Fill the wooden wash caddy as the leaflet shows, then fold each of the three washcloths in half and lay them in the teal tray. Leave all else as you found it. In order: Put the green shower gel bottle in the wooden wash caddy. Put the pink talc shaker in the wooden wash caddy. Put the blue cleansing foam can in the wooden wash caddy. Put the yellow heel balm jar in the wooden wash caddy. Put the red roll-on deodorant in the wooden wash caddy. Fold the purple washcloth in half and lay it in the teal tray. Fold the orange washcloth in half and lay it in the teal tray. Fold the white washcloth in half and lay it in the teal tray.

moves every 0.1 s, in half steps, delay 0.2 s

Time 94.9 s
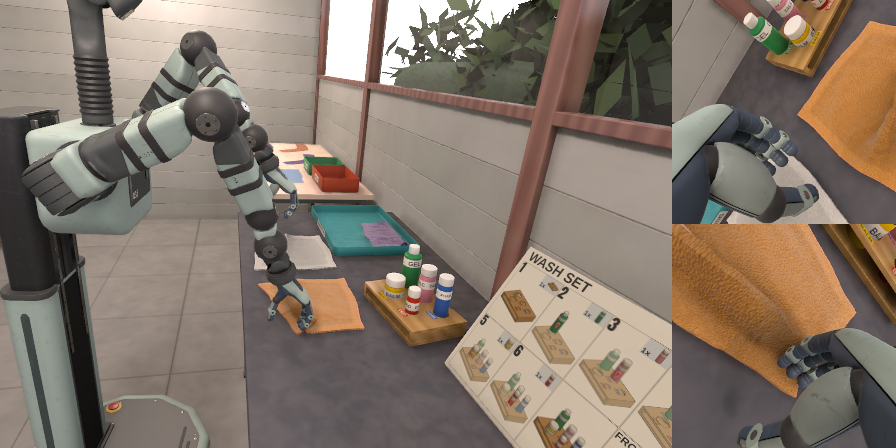C520 R481638459472596492592529527059t513504604i518575605m503575605r489576602e446522435 L469591514485599499402485488028t513481604i518441605m503440605r489440602e409495544

R468504492
R466504492
R466504492i500497500
R466504492m500499500
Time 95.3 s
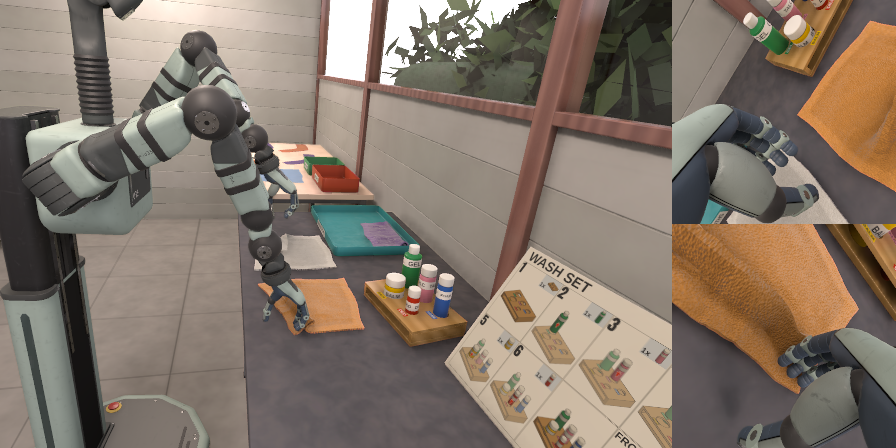C520 R478639458473596492592529527061t513504604i518577606m503576605r489576602e446521434 L469591514485599499402485488028t513481604i518441605m503440605r489440602e409495544

R466504492i500496500
R466504492
R466506492
R464504493i500497500m500498500
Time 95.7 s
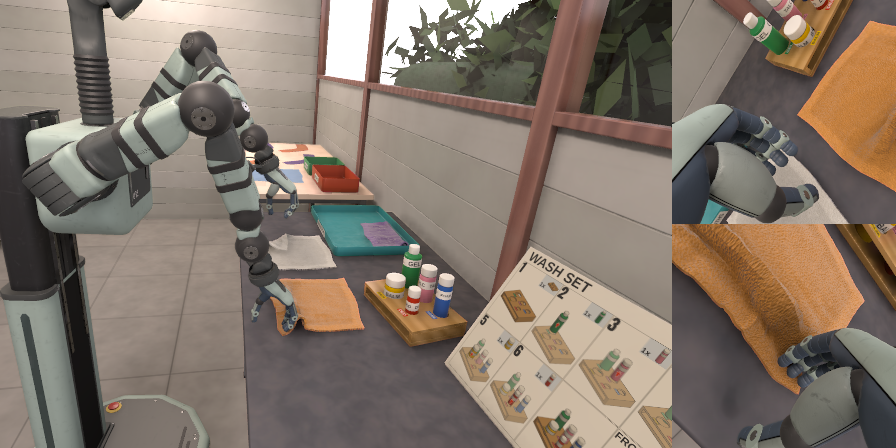C520 R471639457473596492592528527060t513504604i518576605m503576605r489576602e445520433 L469591514485599499402485488028t513481604i518441605m503440605r489440602e409495544

R464504493
R466506492i500497500
R468504494i500497500
R470504493
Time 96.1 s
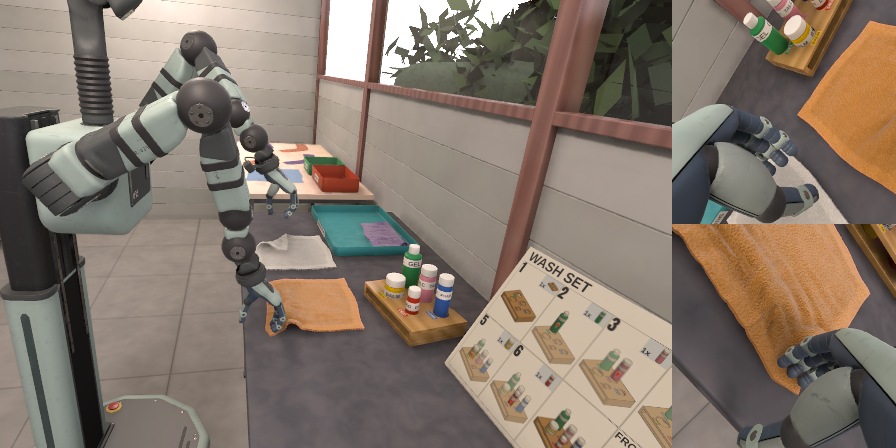C520 R465639456473596492592528527059t513504604i518575605m503576605r489576602e444519433 L469591514485599499402485488028t513481604i518441605m503440605r489440602e409495544

hold
R491504498
Ri500496500
Rm500498500
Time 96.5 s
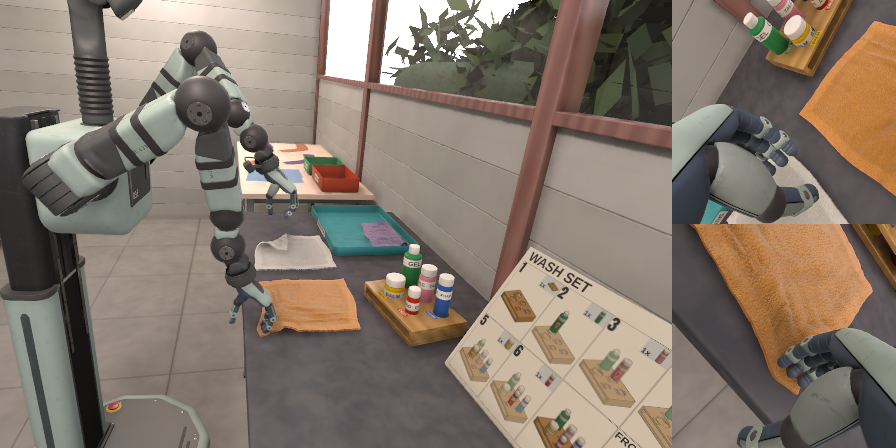C520 R460639455473596492592528527059t513504604i518575605m503575605r489576602e444518433 L469591514485599499402485488028t513481604i518441605m503440605r489440602e409495544

R494502499 Lt500502500i500498500m500498500r501497500
R494484499 L494500499t500505500i500494500m500494500r501494500
R498460498 L489500498t500509500i500491500m500491500r500491500
R508434500500500498500i500501500m500500501 L487500496t500511500i500489500m500490500r500490500
R516416501501500496500i500503500m500501500 L487500494t500511500i500490500m500490500r500490500
R522408500501500494500 L485500495t500507500
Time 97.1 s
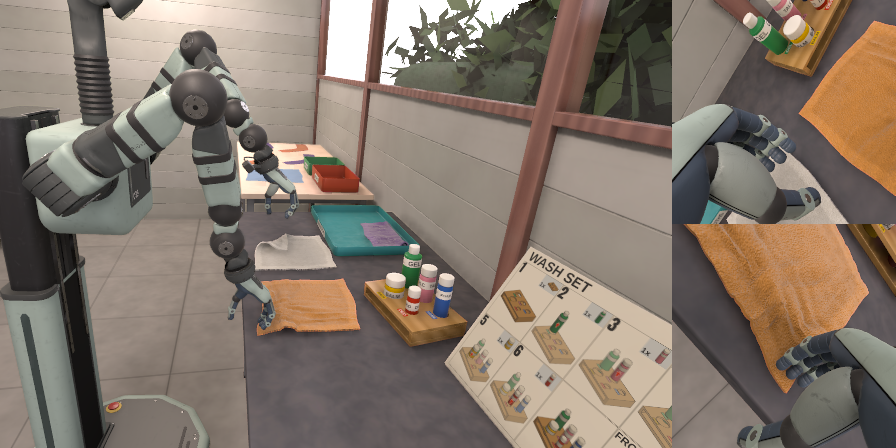C520 R460635455472596492592529527057t513504604i518572605m503574605r489576602e441514432 L468591514485599499402485488039t512486604i518435605m503435606r490435602e408494544

R528408499502500491500 L483502495
R533410500502502491500 L483502495
R535412500502502491500 L485502495
R531418500502500491500 L489500496
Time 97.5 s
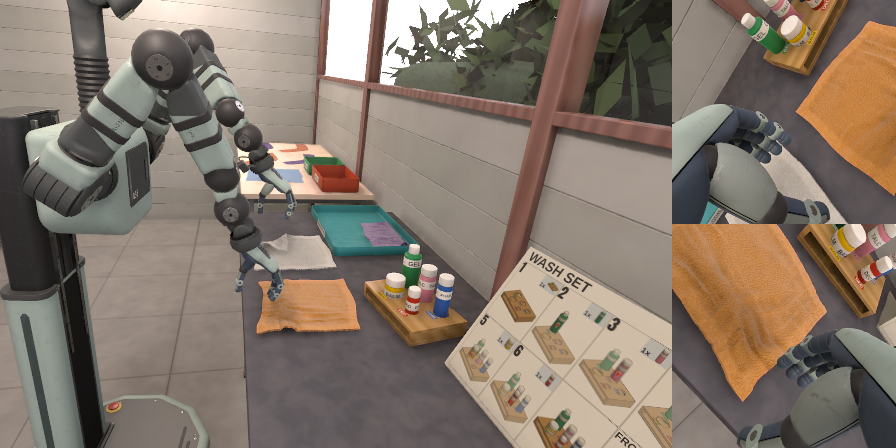C520 R466613455477597493593523527059t513503604i518575605m503575605r489576602e425498427 L465591513485599499402485488058t512496604i518425605m503425606r490425602e406493544

R526428499502500491500 L491500498
R518448501501500494500 L491502498
R510468500 L492502500
R506484501500500498500
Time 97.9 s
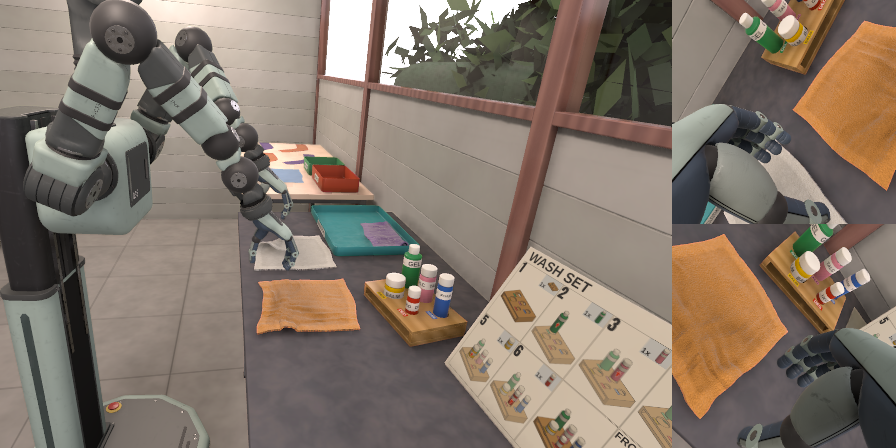C520 R472597455483598495595518527059t513503604i518575605m503575605r489576602e416493424 L463591512485599499402485488059t512496604i518425605m503425606r490425602e406493543

hold
hold
hold
R505518503502500498500 L508518499500500498500
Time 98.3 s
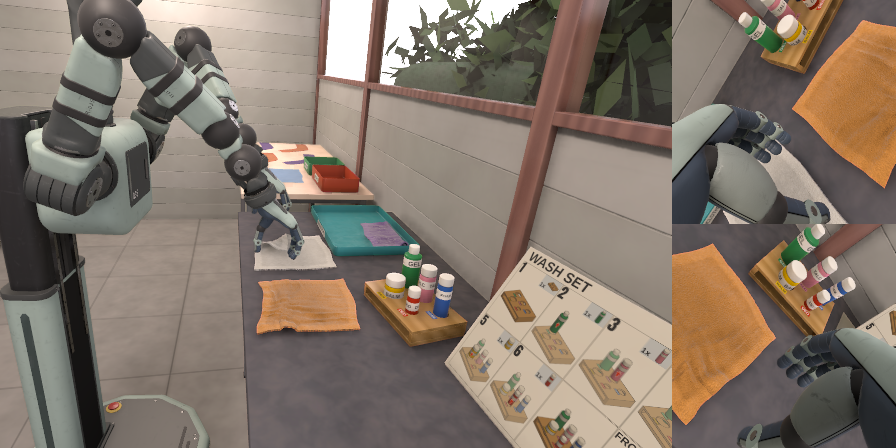C520 R474592455484599495595516527059t513503604i518575605m503575605r489576602e414491424 L462591512485599499402485488059t512496604i518425605m503425606r490425602e405493543

R516536507501500496500 L520536498499500496500
R529558511501500494500 L536558499501498494500
R535572514503500493500 L547572501500498492500
R538578515504500491500 L549578501500498492500
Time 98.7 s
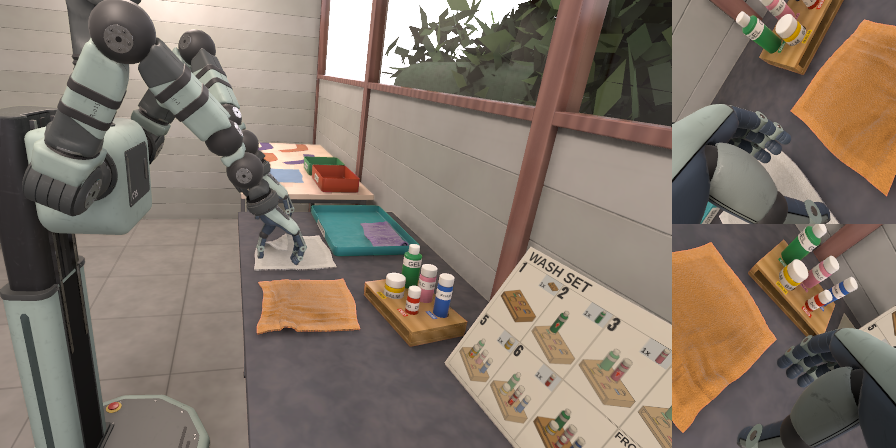C520 R477597456487599496595514527059t513503604i518575605m503575605r489576602e417493425 L466596512487599498402487488059t512496604i518425605m503425606r490425602e409495542

R538580515504500489500 L549580499500498492500
R536580516504500489500 L549580499500498492500
R538580515502500491500 L549580499500498492500
R535580514502500491500 L547580499500498490500
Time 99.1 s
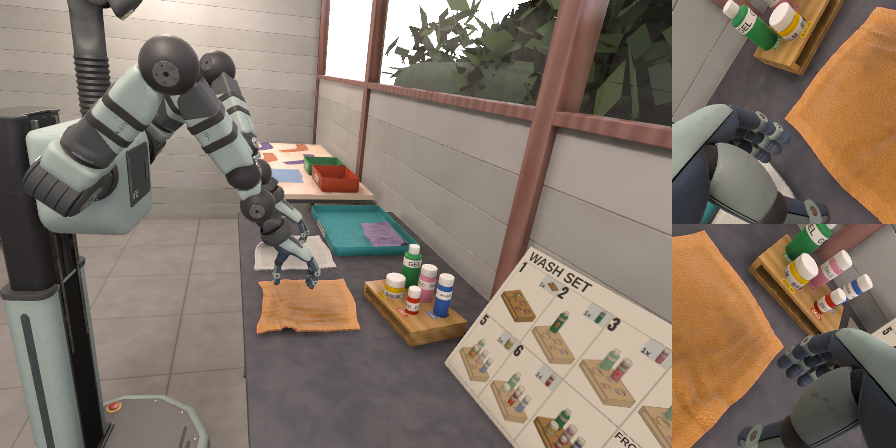C520 R486617459494600499596506527059t513503604i518575605m503575605r489576602e436507430 L478615512493600499401493486059t512496604i518425605m503425606r490425602e426509535

R531576512502500491500 L541578500500498492500
R520570508503500493500 L529572501501498494500
R511562506 L516566499
R503548504 L506550501
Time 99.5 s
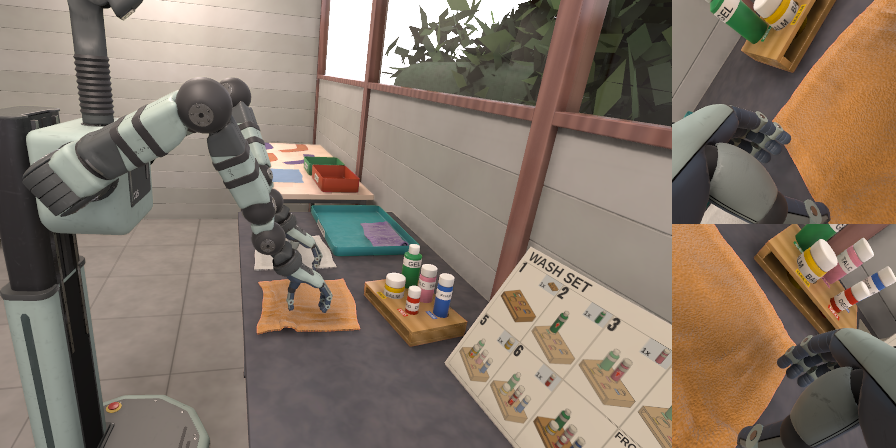C520 R493632461499600499596502527059t513503604i518575605m503575605r489576602e444518433 L487630512498600500401498484059t512496604i518425605m503425606r490425602e433521532

R498532502 L502534500500500498500
R498516500 L498518500
hold
hold
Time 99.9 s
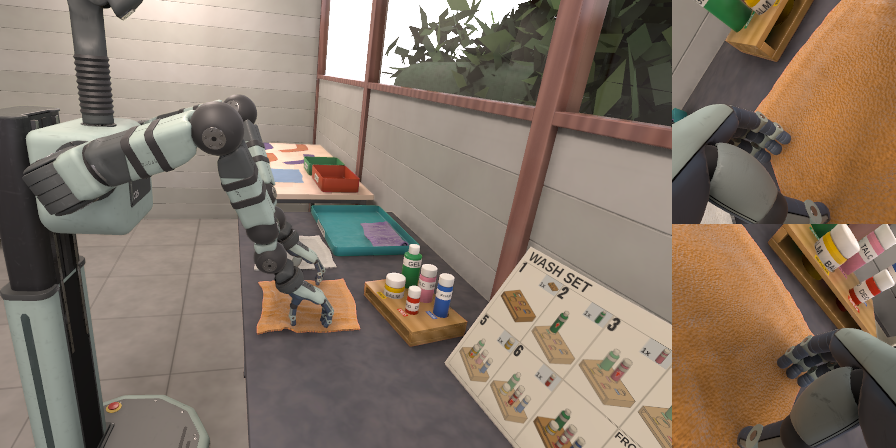C520 R494641462499600500596501528059t513503604i518575605m503575605r489576602e449528435 L489640512500600500401500484059t512496604i518425605m503425606r490425602e438531530

hold
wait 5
R500502500 L498502500
R500506500 L498506500
R498508500 L498510500
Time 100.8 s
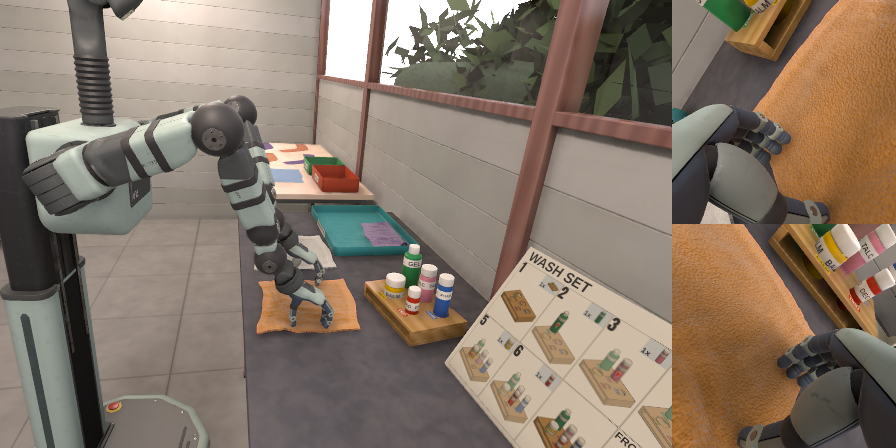C520 R494641462499600500596500527059t513503604i518575605m503575605r489576602e449528435 L489640512500600500401500484059t512496604i518425605m503425606r490425602e438531530

R498510500 L498510500
R498510500 L498510500
R498510500
R498510500500500500500m500501500
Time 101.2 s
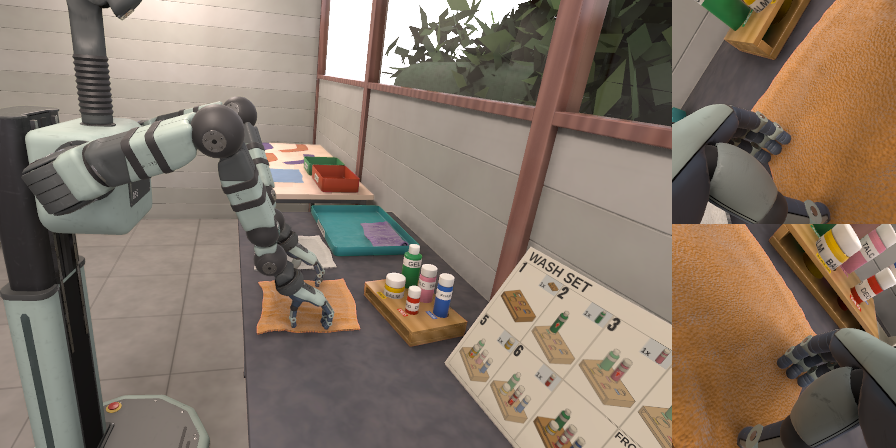C520 R494642462500600500596500527059t513503604i518574605m503574605r489576602e450529435 L489641512501600500401501484059t512496604i518425605m503425605r490425602e438533530

Rm500502501
Ri500502500 Li500499500
hold
Rt500501501
Rt500505500i500496500m500497500r500497500 Lt500495500i500504500m500504500r500503500
Rt500506500i500494500m500495500r500496500 Lt500494500i500505500m500505500r500504500
Rt500505500r500496500 Li500505500r500504500
R496508501t500501500i500494500m500495500r500495500 Lt500494500i500505500m500505500r500505500
Ri500495500r500495500 Lt500494500i500506500r500505500
